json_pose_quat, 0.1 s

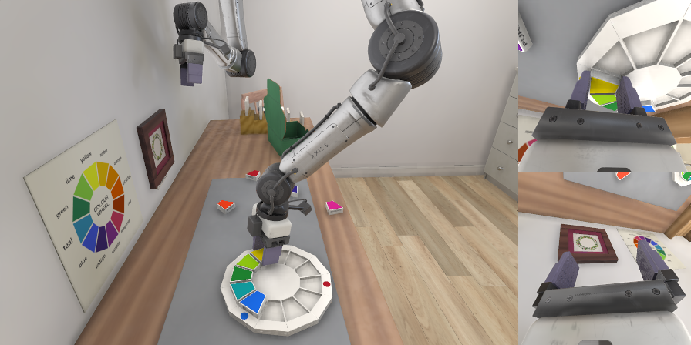R 260 -88 368, 22 19 -96, 15 96 22, 94. L 305 332 42, 17 -4 -98, 20 98 0, 43. Base. Camera 603 768 514, -49 -74 -45, -82 57 -4
{"right": {"position": [0.260, -0.088, 0.368], "rotation": [0.105, 0.088, 0.985, 0.103], "gripper": 0.094}, "left": {"position": [0.305, 0.332, 0.042], "rotation": [0.089, 0.102, 0.991, -0.009], "gripper": 0.043}, "base": [0.000, 0.000, 0.000]}

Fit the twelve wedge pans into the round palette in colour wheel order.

{"left": {"position": [0.305, 0.332, 0.040], "gripper": 0.058}}
